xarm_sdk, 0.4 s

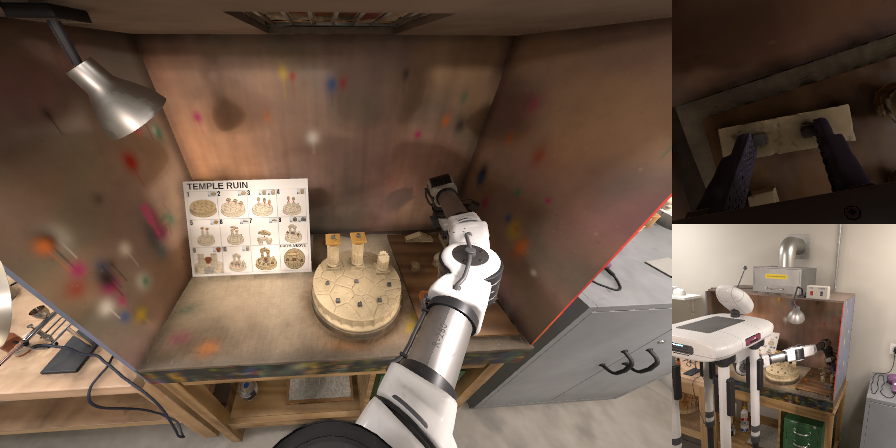R 851 -427 915, -2 -38 -93, -100 8 -1, 49. Base. Head -2 36. Camera 257 -3 1433, 80 -3 -59, -4 -100 0
arm.set_servo_cartesian([851.0, -427.1, 915.4, -179.4, -22.2, -94.6])
arm.set_gripper_position(378)
base.move(0.0, 0.0, 0.0)
head.move(-2.2, 36.5)

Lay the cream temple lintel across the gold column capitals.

arm.set_servo_cartesian([845.6, -409.4, 954.3, -179.5, -22.3, -87.0])
arm.set_gripper_position(301)
